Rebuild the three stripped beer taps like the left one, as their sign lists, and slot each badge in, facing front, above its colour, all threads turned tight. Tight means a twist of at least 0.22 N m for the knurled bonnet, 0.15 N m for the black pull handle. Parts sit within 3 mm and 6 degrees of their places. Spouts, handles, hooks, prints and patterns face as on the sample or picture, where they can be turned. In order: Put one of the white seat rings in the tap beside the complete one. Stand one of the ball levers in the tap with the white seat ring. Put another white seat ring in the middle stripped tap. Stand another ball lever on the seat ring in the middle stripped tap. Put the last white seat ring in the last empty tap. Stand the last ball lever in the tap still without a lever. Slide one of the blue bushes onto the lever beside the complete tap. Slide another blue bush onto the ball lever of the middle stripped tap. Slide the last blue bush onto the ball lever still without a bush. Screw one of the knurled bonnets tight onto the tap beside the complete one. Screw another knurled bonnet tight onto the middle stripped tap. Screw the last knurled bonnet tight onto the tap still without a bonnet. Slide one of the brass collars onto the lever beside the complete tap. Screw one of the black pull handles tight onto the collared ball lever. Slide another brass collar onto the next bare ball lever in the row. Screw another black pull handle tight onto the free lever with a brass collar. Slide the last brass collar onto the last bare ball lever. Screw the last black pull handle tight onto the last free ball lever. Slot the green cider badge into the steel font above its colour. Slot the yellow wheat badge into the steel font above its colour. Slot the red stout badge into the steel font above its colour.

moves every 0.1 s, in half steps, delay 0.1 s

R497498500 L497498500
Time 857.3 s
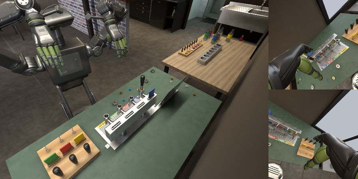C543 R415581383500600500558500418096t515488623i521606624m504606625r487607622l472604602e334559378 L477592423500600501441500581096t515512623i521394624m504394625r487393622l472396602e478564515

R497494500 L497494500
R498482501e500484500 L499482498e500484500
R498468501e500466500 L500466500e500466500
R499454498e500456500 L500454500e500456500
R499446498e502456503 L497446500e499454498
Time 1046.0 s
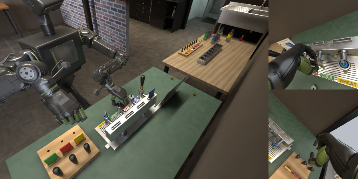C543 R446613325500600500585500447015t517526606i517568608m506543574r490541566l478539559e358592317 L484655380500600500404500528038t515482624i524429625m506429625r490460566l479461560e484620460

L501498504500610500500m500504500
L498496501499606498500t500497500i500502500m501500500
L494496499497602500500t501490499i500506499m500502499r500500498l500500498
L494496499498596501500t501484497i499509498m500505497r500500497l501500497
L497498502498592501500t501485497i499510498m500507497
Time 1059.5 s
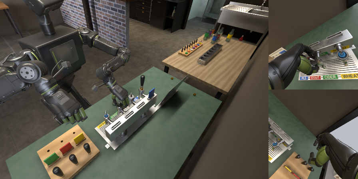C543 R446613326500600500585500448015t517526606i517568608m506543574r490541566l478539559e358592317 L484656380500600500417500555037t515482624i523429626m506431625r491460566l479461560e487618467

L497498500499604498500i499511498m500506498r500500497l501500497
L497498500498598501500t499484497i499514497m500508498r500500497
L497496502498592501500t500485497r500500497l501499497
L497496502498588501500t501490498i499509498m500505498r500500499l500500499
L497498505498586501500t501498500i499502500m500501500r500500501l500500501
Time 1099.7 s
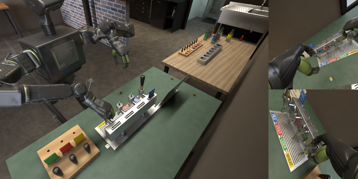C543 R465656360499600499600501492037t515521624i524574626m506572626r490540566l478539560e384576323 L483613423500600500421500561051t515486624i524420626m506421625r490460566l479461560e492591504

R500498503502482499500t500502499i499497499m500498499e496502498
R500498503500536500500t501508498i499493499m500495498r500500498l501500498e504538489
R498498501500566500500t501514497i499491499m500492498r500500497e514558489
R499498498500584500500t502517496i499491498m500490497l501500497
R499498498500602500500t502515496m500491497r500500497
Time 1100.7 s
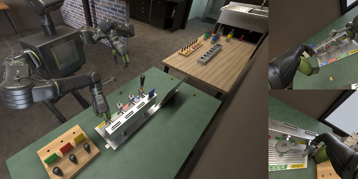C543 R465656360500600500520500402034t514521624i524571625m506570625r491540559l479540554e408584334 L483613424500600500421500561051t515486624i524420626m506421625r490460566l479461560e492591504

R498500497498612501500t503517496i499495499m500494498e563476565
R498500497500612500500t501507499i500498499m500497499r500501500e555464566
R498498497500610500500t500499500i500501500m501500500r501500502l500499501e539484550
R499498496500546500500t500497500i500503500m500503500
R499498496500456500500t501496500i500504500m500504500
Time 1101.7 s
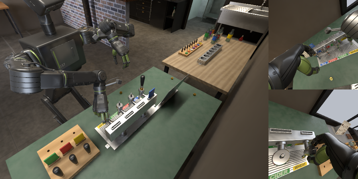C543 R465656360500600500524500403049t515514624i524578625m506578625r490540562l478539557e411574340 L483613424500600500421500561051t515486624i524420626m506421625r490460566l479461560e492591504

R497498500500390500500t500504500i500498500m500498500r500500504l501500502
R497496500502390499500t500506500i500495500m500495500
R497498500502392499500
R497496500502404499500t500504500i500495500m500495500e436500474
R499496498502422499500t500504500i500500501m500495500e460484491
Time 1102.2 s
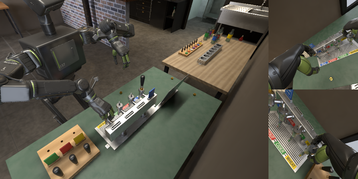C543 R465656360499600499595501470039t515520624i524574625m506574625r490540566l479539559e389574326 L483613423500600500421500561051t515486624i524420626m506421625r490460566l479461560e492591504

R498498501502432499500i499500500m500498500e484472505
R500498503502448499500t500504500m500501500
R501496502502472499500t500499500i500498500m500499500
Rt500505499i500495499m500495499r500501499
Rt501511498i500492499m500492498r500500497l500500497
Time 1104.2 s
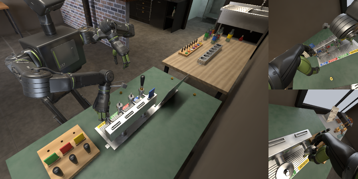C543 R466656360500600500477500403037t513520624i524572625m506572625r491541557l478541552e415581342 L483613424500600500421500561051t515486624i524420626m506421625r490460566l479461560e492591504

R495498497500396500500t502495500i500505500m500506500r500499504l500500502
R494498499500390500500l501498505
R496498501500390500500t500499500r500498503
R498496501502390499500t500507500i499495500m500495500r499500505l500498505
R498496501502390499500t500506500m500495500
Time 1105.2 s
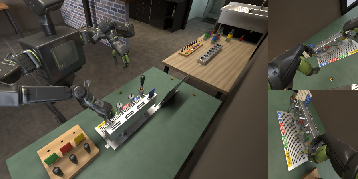C543 R465656359499600499600501503036t515522625i524574626m506572626r490540566l479539560e383575323 L483613423500600500421500561051t515486624i524420626m506421625r490460566l479461560e492591504

R498498504500536500500t501513497i499491499m500493498r500500497l501500497e501538489
R498498501500564500500t501512497i499493499m500494498e515560490
R500498500502584499500t503513497i499492499m500493498r500500497l501501497
R500498500500602500500t503515496i499492498m500492497r500500497l501500497
R500498500500610500500l500500498
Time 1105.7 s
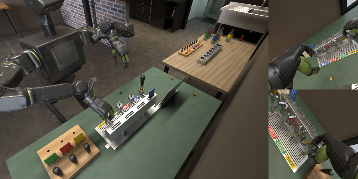C543 R465656360500600500591500459034t515523624i524573625m506571625r490540562l479540556e385582322 L483613423500600500421500561051t515486624i524420626m506421625r490460566l479461560e492591504

R502498499500612500500m500493498r500501497l500500498
R502498499498612501500r500501497l500500498
R502496499498614501500t503517497m500495499l500501498
R500498500500612503500e574490562
R500498497500612503500t504516497i499495499m500496499r500501499l500501499e566468568
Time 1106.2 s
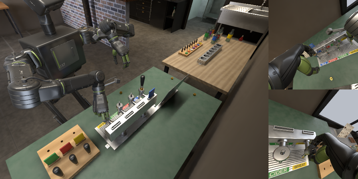C543 R465656360500600500510500401034t514522624i524571625m506570625r490541558l478540553e408586334 L483613424500600500421500561051t515486624i524420626m506421625r490460566l479461560e492591504

R499498496498612501500t502507499i500498500m500498500e556470565
R499498496498610501500t500499500i500501500m500501500r500500501l500499501e542490551
R499498496500548500500t500497500i500503500m500502500r500499501l500499501
R499498496500458500500t501496500i500505500m500504500
R498496497500404497500t502495500i500505500m500507500r500500502l501500502
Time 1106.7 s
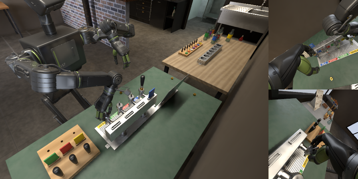C543 R466656360500600500445500416039t513518624i524573625m506572625r490540558l478540553e420581347 L484613424500600500421500561051t515486624i524420626m506421625r490460566l479461560e492591504

R496498501502392499500t502496500i500504500r500500504
R496496501500390500500t501498500m500503500
R497496500499390498500t501500500l500500502
R498498501500390500500r500500502
R498498501500390500500t500503500i500498500m500498500r500500504l500499504
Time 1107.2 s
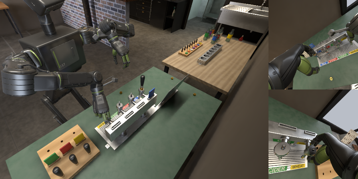C543 R466656360500600500543500410048t515515624i524578625m506578625r490540562l479540556e407574336 L483613424500600500421500561051t515486624i524420626m506421625r490460566l479461560e492591504

R497498500502390499500t500506500i500495500m500495500
R497498500502390499500t500505500
R497496500500404497500t500504500i500496500m500495500
R499496498500422497500t500504500i500501500m500495500e459486489
R498500501500432500500t500504500m501500500e484468505
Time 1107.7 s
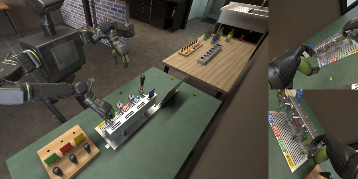C543 R465656360500600500599500485038t515520624i524574625m506573625r490540566l478539559e386574324 L483613423500600500421500561051t515486624i524420626m506421625r490460566l479461560e492591504

R500498503500458500500t500504500m500501500
R500496503500510500500t500499500m500499500e498522491
R498498501500554500500t500505499i499498500m500495499r500500499e502550483
R499498498502576499500t501512498i499494500m500492498r500500497l501501498
R499498498500592500500t502517496i499492499m500490497
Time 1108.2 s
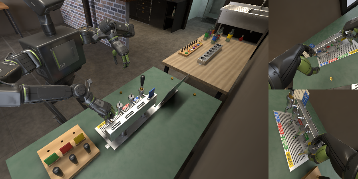C543 R465656360499600500599501483036t515523624i524575625m506573626r490540565l478539559e383576323 L483613423500600500421500561051t515486624i524420626m506421625r490460566l479461560e492591504

R500498500500604500500r500500497l501501497
R502498499500612500500t501517496i499492499m500490497r500500497e594502548
R502498499498612501500r500500497l500500498
R500500497498612501500r500500497l500500498
R500498497498612501500t502512497i500496499m499494498r500500499
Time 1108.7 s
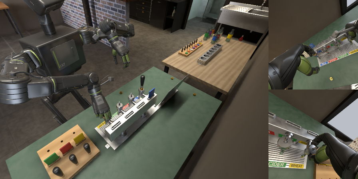C543 R465656360500600500531500405034t512522624i523571625m507571625r490540560l479540555e407579335 L483613424500600500421500561051t515486624i524420626m506421625r490460566l479461560e492591504

R499498496498612501500t502503500i500500499m500499500r500500501l500500501e564518552
R499500496500598500500t504499500i500503500m500502500e548498549
R500498497500556500500t506497500i500505500m500505500
R499496498500520500500t504495500i500507501m500507500r500500501
Rt503495500i500504500m500506500r500500502l500500502
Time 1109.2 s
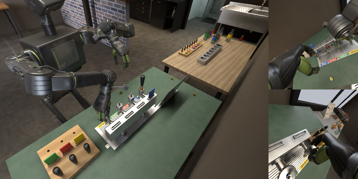C543 R466656360500600499466499406041t513518624i524575625m506574625r490540561l479540556e417580344 L483613424500600500421500561051t515486624i524420626m506421625r490460566l479461560e492591504

Ri500502500l500499502
Rt501499500r500500502l500499502
R497498500500498500500r500500502l500500502
R499500498500466500500t500501500
R499500498500422500500r500500502
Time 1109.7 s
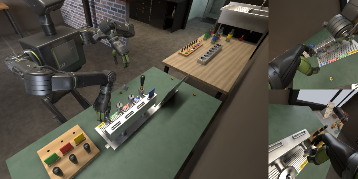C543 R466656360500600500468500405048t515515624i524578625m507579625r491540564l478539559e417580344 L483613424500600500421500561051t515486624i524420626m506421625r490460566l479461560e492591504

R497498500500396500500
R496496501500390500500e439474454
R496496501502390499500
R497496500502390499500t500502500i500498500m500498500
R497498500500390500500t500505500i500495500m500495500e412500449
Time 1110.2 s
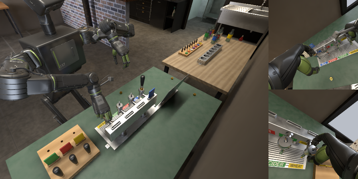C543 R465656360499600500561501421048t515515624i524578625m507578625r491540566l478540559e403575333 L483613424500600500421500561051t515486624i524420626m506421625r490460566l479461560e492591504

R497498500500390497500
R498498501500404497500t500504500i500495500m500495500e432496472
R498498501502422499500t499504500i500495500m500495500
R498498501501434502500i500501500m500498500e482472504
R498496501500446500500t500504500m500501500
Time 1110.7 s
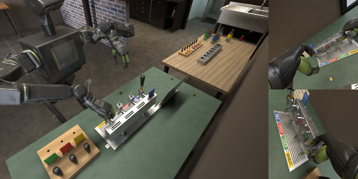C543 R465656360499600500600501498037t515521624i524574626m506572626r491540566l478540559e384573324 L483613423500600500421500561051t515486624i524420626m506421625r490460566l479461560e492591504

R498496501500472497500t500504499i499496499m500497499
Rt501510498i499492499m500493498r500500497l501500498
Rt501511498m500492498
Rt500511498i500493499m500492498r500500497l501500497
R498498501501510502500t500516496i499491498m500491497r500500497
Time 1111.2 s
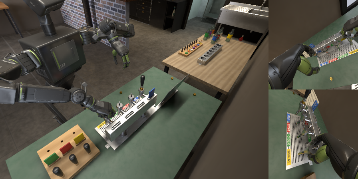C543 R465656360500600500599500516035t516523624i524573625m506572625r491540563l479540557e383570325 L483613423500600500421500561051t515486624i524420626m506421625r490460566l479461560e492591504

R497498502500538503500t501524493i499487497m499488496l500500498e501530489
R498498501498562501500t502525492m499487495r499500497l500500498e505550483
R499498498499572498500t505527492i498486497m499485495r499500497l500500498
R498498497499574498500t508530490i497485496m500484494l500501498
R499498498500576500500t509532489i497484496m500483494r500501498l500501498
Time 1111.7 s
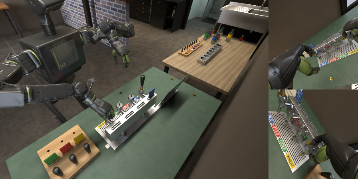C543 R465656360500600500596500471032t511524624i525571625m506571625r490540559l479540554e385578323 L483613424500600500421500561051t515486624i524420626m506421625r490460566l479461560e492591504

R499498496500570500500r500501498l500501498
R498498494500552500500t513532488l500501498
R497498500500498500500t516533488i496487496m498482493r500501499
hold
Rt519533488r500502499
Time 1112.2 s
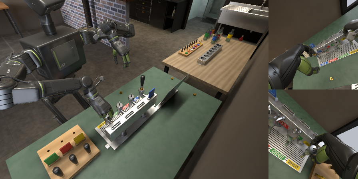C543 R466656361500600500582500443031t508524623i525569625m507571625r490541557l478541551e393579326 L483613424500600500421500561051t515486624i524420626m506421625r490460566l479461560e492591504

hold
hold
hold
Rt517533488i496485496 Lt501501500i500498500m500502500
Lt500508501i498491501m499515493
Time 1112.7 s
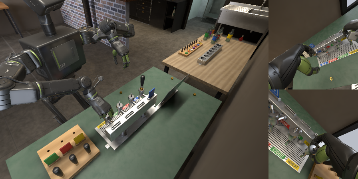C543 R466656360500600500583500444032t510524624i525570625m507572625r490543556l478542551e392579326 L483613424500600500421500561051t515486624i524420626m506421625r490460566l479461560e492591504

Lt500517501i495484501m499528477
Lt500522499i493479498m500530459
Rt516534487 Lt501518498i494484497m501518459
Lm501507478
Lt500504499m501502493
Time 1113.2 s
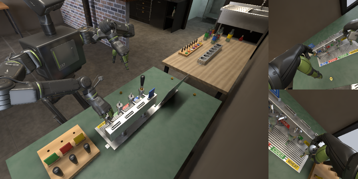C543 R466656360500600500583500444033t513523624i525570625m506571625r490543556l478542551e392579326 L483613424500600500421500561070t515511623i516395624m506456579r490460566l479461560e492591504

Lm500500497
Rt513530490i497486496m499484494 Lt500498501i500502501
Rt507514497i498494499m499493498 L498510504500504500500t500488501i500512501
Rt500499500i500501500m500501500 L497526510500510500500
Rt500498500i500503500m500503500 L498548517500516500500t500487501i500512496
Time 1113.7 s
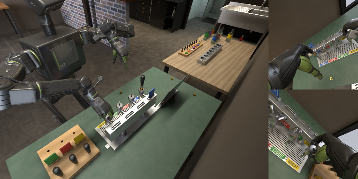C543 R466656360500600500583500444034t513522624i525570625m506572625r490543556l478542551e392579326 L483615424500600500422500563061t515507624i516404626m506456575r490460566l479461560e492592505

R497498500t501496500i500505500m500504500 L496566524500522500500i500512487
Rt502491500i500509500m500509500r500498502l500499502 L497580528499528498500t500496497i501513483
Ri499506500m500505500r500498506l500499503 L496590531499532498500t500494492i501510487
R497482502t501496500r500500505l501497504 L497596532500534500500t500489484i501510494
R497460502t501500500r500500503l501499505 L496594531500532500500t500490485i500503499
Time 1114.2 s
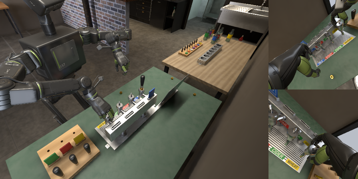C543 R465656360500600500582500443052t514513624i524579625m506580625r490541560l478540554e392579326 L482636431500600500440500580037t516492620i517424608m506456575r490460566l479461560e488604521

R498438501500498500500r500500502 L495594532500532500500t500490489i500504500e459524565
R499420498r500500502l500501503 L495594532500534500500t500496499i500501500e460516556
R500408500500494500500t500501500r500500502l500500502 L498590530499532498500t500496500i501508498m500500498r500500499l500500499e466510544
R501404502500488500500r500500502 L497586528499530498500t501496499i500501500m500500499r500500501l501500500
R503408500500484500500r500500502 L497578525500526500500r500500501
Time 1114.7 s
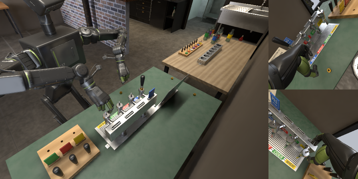C543 R466636360500600500584500446051t515514624i524579625m506579625r490541564l478539559e387570326 L482662440500600500468500595021t516480608i517432607m506456573r490460565l478461559e477610537

R506414501500480500500 L496568521500524500500t501495497i501503499m500500499r500500499l500500499
R506426501500482500500r500499501e482472506 L496558518500522500500t500499499i500499500m500500501r500499500l499500500
R503440500500486500500 L495550517500518500500l500500501
R500456500498490501500 L497542515499514498500i499497501r500500501l500500501
R500470500500494500500 L497534512500512500500t500501501
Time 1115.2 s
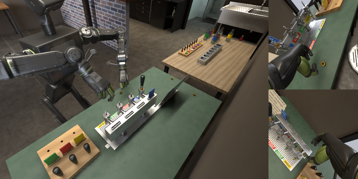C543 R468616361500600500591500459051t515514624i524579625m506579625r490540566l478539559e381562328 L481679445499600500488500599018t517476606i517430607m506456574r490459566l479461560e473613542

R500480500500496500500 L498522507502508499500
L497514502502506499500
L497506502500504500500
hold
hold
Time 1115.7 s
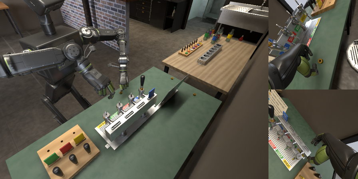C543 R468613361499600500592501462051t515514624i524579625m506579625r490540566l478539559e380561328 L481684447500600500494500600019t517477607i517430608m506456574r490460566l478461560e473614542

hold
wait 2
L494514499
L490530497
L490538497
L492540499
